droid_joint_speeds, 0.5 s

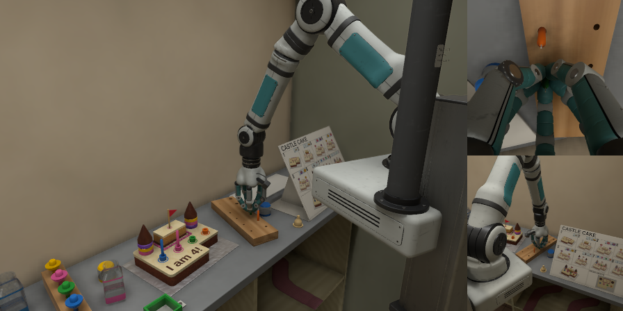R joints -27 41 113 1 26 -11, 485 216 918, 0 0 -100, 79 61 0, 8, tips 0 -12 147, 11 -4 148, 7 10 148, -7 9 147, -12 -4 147. Torso joints 809. Camera -439 674 1441, 87 -37 -31, -40 -92 -1

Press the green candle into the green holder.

[0.00, 0.00, 0.00, 0.00, 0.01, 0.00, 1.00, 0.000, 0.010, -0.002, -0.018, 0.007, -0.004, -0.011, -0.014, -0.006, 0.012, -0.015, -0.004, 0.013, 0.004, -0.004, 0.000]
